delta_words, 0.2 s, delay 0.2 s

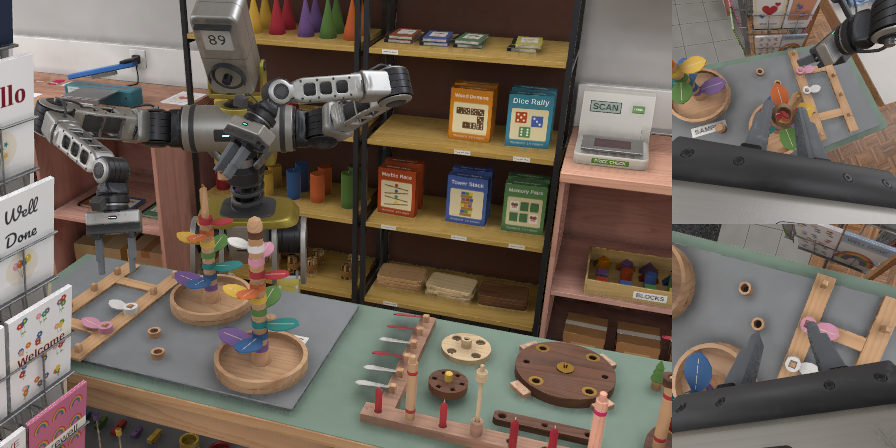R -466 777 1449, 8 88 -47, -99 0 -15, 52. L -241 598 1566, -54 69 -49, -66 1 75, 26. Base. Camera 1800, 0 42 91, 100 0 0

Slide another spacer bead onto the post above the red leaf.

R left 33 down 69 near 11 ccw 16 L right 0 close 10 B500500500
